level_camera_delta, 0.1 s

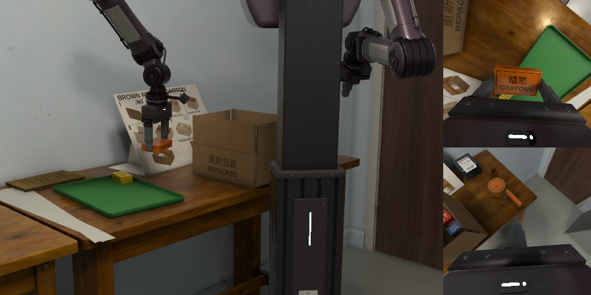R 399 236 1945, -4 79 62, 99 -6 13, 0. L -197 372 1798, -3 100 5, -37 3 -93, 89. Base. Camera 520, 0 21 98, 100 0 0

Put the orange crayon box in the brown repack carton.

R500500500 L545464536504505500490 B500500500
